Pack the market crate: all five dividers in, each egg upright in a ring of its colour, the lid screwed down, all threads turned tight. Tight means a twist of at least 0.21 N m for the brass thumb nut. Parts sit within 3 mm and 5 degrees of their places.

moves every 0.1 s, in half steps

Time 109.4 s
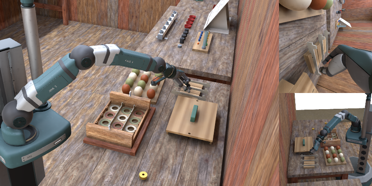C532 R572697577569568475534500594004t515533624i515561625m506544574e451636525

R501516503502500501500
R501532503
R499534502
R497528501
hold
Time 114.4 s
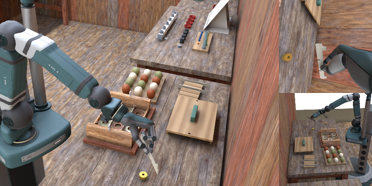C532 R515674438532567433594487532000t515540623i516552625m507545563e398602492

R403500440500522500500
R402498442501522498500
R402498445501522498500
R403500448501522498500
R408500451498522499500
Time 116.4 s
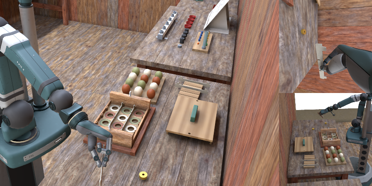C532 R482674423516567428598484508000t516539624i517552625m507545563e380603503

R502500501 B500500537
B500500541
B500500546
B500500551
B500500556
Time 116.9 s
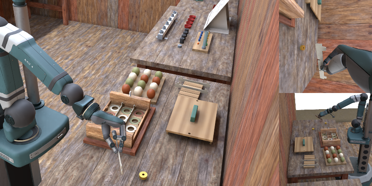C532 R494674441528567431596484523000t516539624i517552625m507545563e380603504

B500500560
B500500564
B500500568
R501500503 B500500572
B500500575
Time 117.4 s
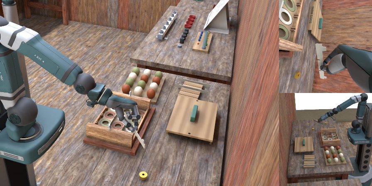C532 R506674470543567440587484546000t516539624i517552625m507545563e381603504

B500500578
B500500580
B500500582
B500500585
B500500586
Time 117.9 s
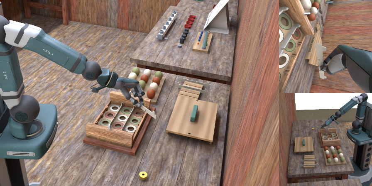C532 R510674510559567456570484570000t516539624i517552625m507545563e381603505

B500500587
B500500587
B500500588
B500500588
B499500587
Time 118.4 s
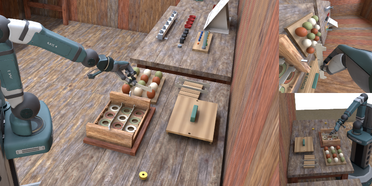C532 R502674552570567477544484588000t516539624i517552625m507545563e381603505

B499500586
B500500585
B500500583
B500500581
B500500579
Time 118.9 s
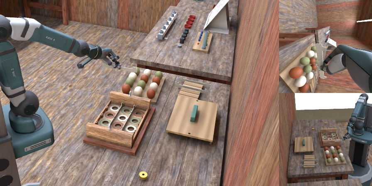C532 R481674587574567500514484598000t516539624i517552625m507545563e381603506

B500500576
B500500573
B500500570
R500500500 B500500566
B500500562
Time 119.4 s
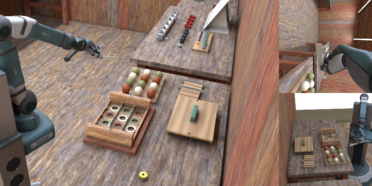C532 R456674612571567520488484598000t516539624i517552625m507545563e381603507

B500500557
R500500500 B500500553
B500500548
B500500543
R500500500 B500500538
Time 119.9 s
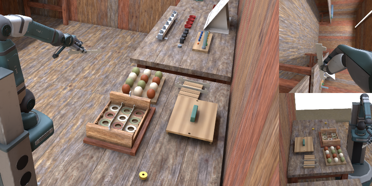C532 R434674624566567533470484594000t516539624i517552625m507545563e380603507

B500500532
B500500527
B500500521
R501500498 B500500516
R503500499 B500500510
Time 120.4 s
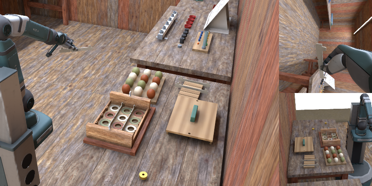C532 R423674629563567539461484591000t516539624i517552625m507545563e380603507

hold
B496500500
B490500497
B481500495
B473500493
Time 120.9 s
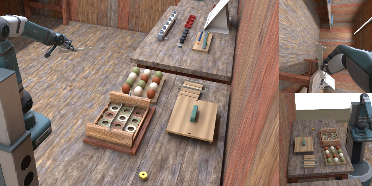C532 R422674626563567539461484591000t516539624i517552625m507545563e379603503

B466500492
B459501490
B452501488
B446501487
Rt502510496i502491497 B441501487
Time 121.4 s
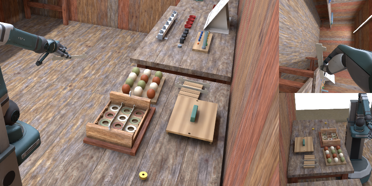C532 R419674602565567536465484592000t516539624i517552625m507545563e371603482

B437501485
B433501484
B430501483
B429501483
B428501482
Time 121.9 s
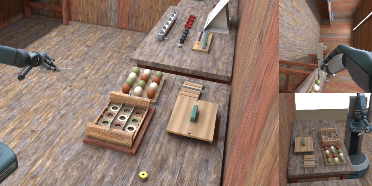C532 R411674566567567532470484594000t516540623i517553626m507545563e356603449

B428501482
B428501482
B430501483
B434501484
B437501485
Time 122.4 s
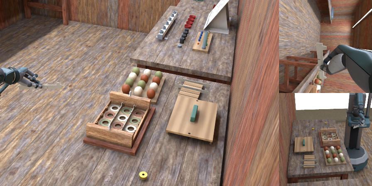C532 R402674528569567528477484596000t516540623i517553626m507545563e339603415

B442501486
B446501487
B452501488
B459501490
B467501493
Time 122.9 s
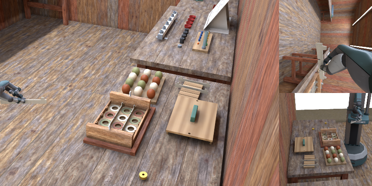C532 R393674501570567524481484597000t516540623i517553626m507545563e325603391

B474500495
B482500497
B490500498
hold
hold
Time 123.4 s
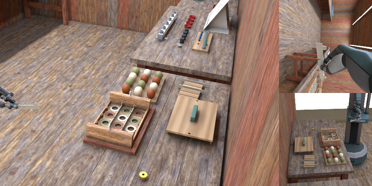C532 R390674494570567524482484597000t516540623i517553626m507545563e320603384

hold
hold
hold
hold
B494500491
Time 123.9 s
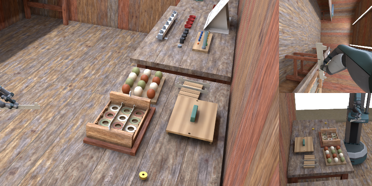C532 R390674493570567524483484597000t516540623i517553626m507545563e320603384

Rt502508497i501489496 B483500475
B471501457
R499498494 B463502445
R501500498 B459502440
B460502443
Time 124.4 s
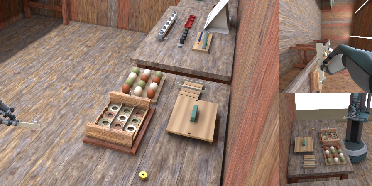C532 R398674465573567510500484599000t516539623i517552626m507545563e312603372

R500498500500500500500 B466501451
B477501465
B490500484
R502502504
R501502503
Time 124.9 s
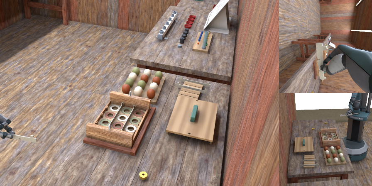C532 R400674452574567504508484598000t516539623i517552626m507545563e304603364

hold
hold
hold
R522500514500502500500
R546500528
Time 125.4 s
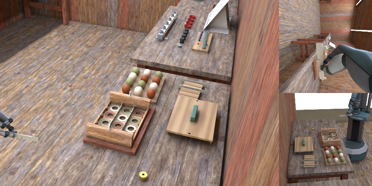C532 R403674454574567504509484598000t516539623i517552626m507545563e306602366

R571502542502504501500
R584500551502506501500
R592500556502506501500
R596500559503506499500
R594500557
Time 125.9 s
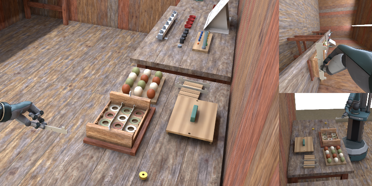C532 R426674468573568501514483598000t516539623i517552626m507545563e324603383

R594500557503504499500
R594500557503504499500
R594500557503504499500
R592498556503504499500
R594498557
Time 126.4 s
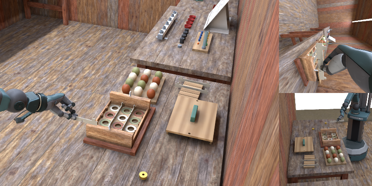C532 R451674483573569499518482597000t516539623i517552626m507545563e344612399

R594500557501502498500
R594500557503502499500
R594498557503504499500
R594502557
R586514555504502498500
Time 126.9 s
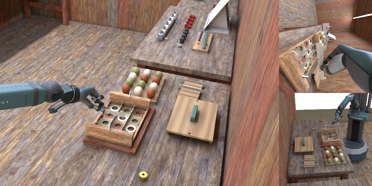C532 R476675497572569498521481596000t516539623i517552626m507545563e364631413

R574530547504502498500
R548548532
R525560517
R509552508
R503538502
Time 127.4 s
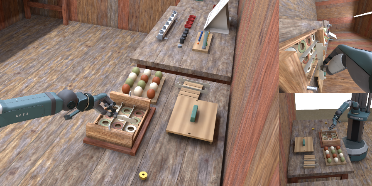C532 R485688503573569498522480596000t516539623i517552626m507545563e374650421

R499520502
hold
hold
R500500500
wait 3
R502514501499500502500
R504526505497500505500
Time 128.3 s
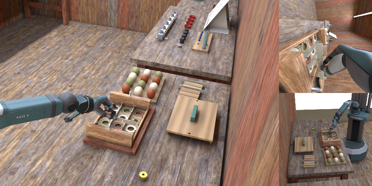C532 R485690504573569498521480596000t516539623i517552626m507545563e374651421

R504530505497500505500
R502522504496500502500
R501512503
hold
R500500500500500500500
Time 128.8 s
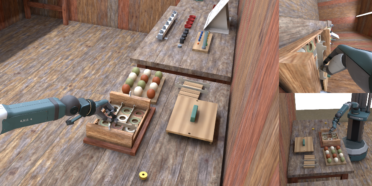C532 R486695505571570497522483596000t516539623i517552626m507545563e376656423

hold
R500500500
hold
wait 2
R500502500
R500506500
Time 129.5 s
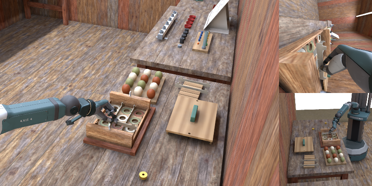C532 R486696505571570497522483596000t516539623i517552626m507545563e376656423

R500510500
R500512500
R500512500
R500512500
R500510500
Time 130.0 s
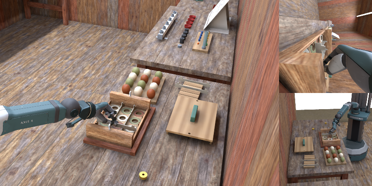C532 R486699505571570497522483596000t516539623i517552626m507545563e376656423

R500510500
R500512500
R500512500
R501512498
R501512498
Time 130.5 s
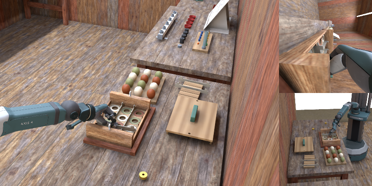C532 R485701504571570497521483596000t516539623i517552626m507545563e376656423

R503514499
R502510501
R500508500
hold
hold
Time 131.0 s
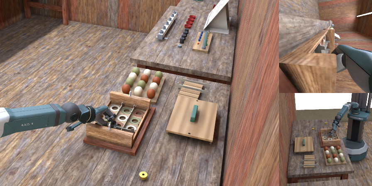C532 R485703505571570497521483596000t516539623i517552626m507545563e376657423

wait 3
Rt501504499i501495498
Rt500499500i500499500
Rt500498500i500502500
Rt500496500i499504500
Rt500496500i499504499
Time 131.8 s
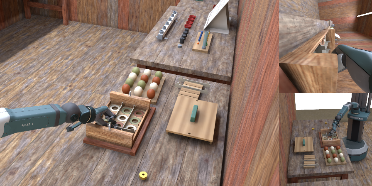C532 R485704504571570497522483596000t516537623i517554626m507545563e376657423

hold
Rt500499500i500505500m500499504
Rt500499501
R500490500m500498505
R500474500t500499501i499501500m500500506
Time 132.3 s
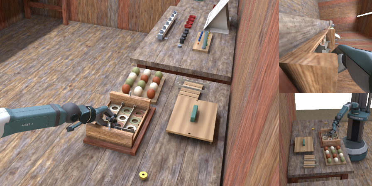C532 R486703504571570497522483596003t515534624i516560625m507543567e376657423

R500450500i499501500
R498428499m500501504
R497412493
R496404485497500501500m500500502
R492416466494500501500
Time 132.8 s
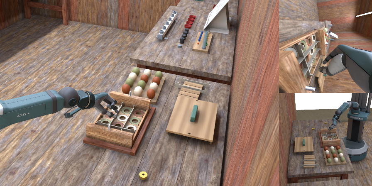C532 R485684503571570496522483596004t515533625i515561625m507544573e375653422

R484442437490502501500
R478468414488502499500
R477486401486502500500
R478498404484502502500
R479500409486502503500
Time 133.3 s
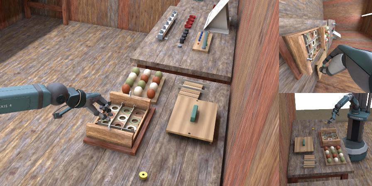C532 R480675482571569488523494597004t515533625i515561625m507544574e366630409

R485500425489502502500
R492500447492502502500
R495500471
R499500487
hold
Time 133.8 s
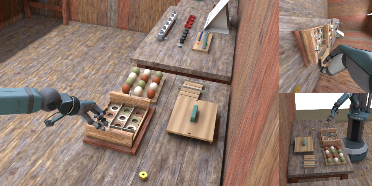C532 R477675469570569483524500597004t515533625i515561625m507544574e361623403

hold
hold
hold
B500500501
B500500507
B500500519
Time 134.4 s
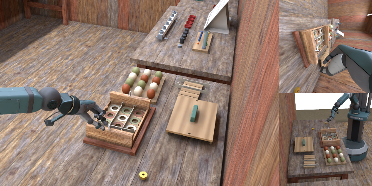C532 R476675472570569483523500597004t515533625i515561625m507544574e361623404

R499500502 B500500533
B500500546
R499500502 B500500556
B500500565
R497500501 B500500572
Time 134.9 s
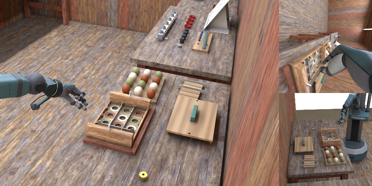C532 R451675504572569498503500600004t515533625i515561625m507544574e353624414

R497498501 B500500576
B500500577
B500500576
B500500572
B500500567
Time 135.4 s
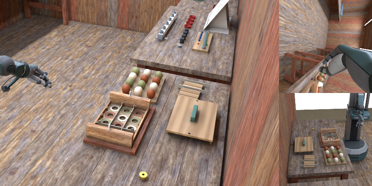C532 R406675539570569517476500597004t515533625i515561625m507544574e337623426

B501500559
R500500500 B501500549
B500500537
R503500499 B500500524
B500500510
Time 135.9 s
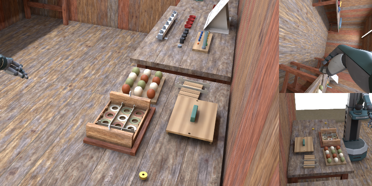C532 R380675552567569527462500593004t515533625i515561625m507544574e327623431

R503502499 B503500500
B509500494
B517500490
B524500486
B531499483
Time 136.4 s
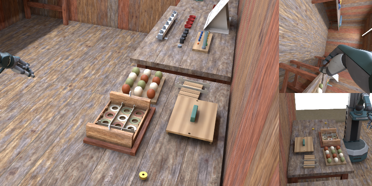C532 R388675557568569525465500594004t515533625i515561625m507544574e330623436

B537499479
R503502502 B544499477
B549499474
R503500499 B554499470
R501500498500500500500 B559498467
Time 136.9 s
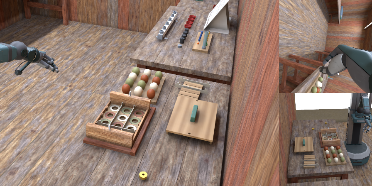C532 R414675572570569518475500597004t515533625i515561625m507544574e342623457

B563498464
B566498463
B569497462
R503500499 B572497459
B573497460
